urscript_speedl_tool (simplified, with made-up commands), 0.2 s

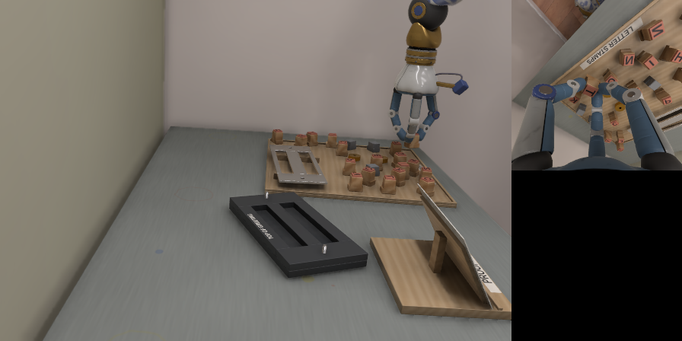R 341 274 1104, 1 100 0, -94 0 -35, 15, tips 0 -27 146, 8 5 146, -8 5 147. Base. Camera 347, 2 32 95, 100 -6 0

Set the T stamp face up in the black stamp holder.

speedl(in_tool([0.106, 0.229, -0.015, 0.00, -0.01, -0.04]), a=5)
rq_move(255)
set_thumb([0.000, 0.000, 0.000])
set_index([0.000, 0.000, 0.000])
set_middle([0.000, 0.000, 0.000])
set_base([0.000, 0.000, 0.00])
